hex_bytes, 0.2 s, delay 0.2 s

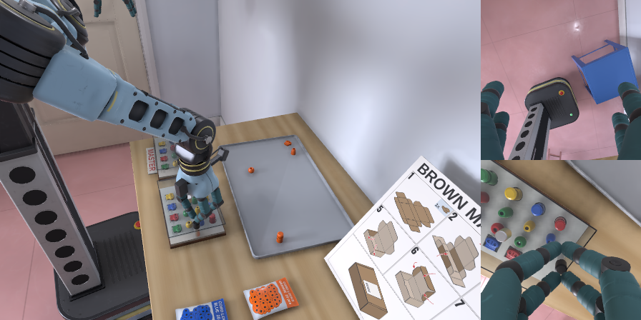R -81 578 502, 2 100 2, 78 0 -63, 0, tips 19 -6 132, 19 8 132, -19 7 131, -19 -7 131. L -464 413 1332, 0 100 0, 100 0 7, 112, tips 19 66 131, 19 -66 131, -19 -66 131, -19 66 131. Base. Camera 660, 1 65 76, 100 -1 0

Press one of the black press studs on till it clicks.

800800800800800800FFF8007AC83380087384980087A848800783844800800800800800800000800800800800800800800800800800800800800800800
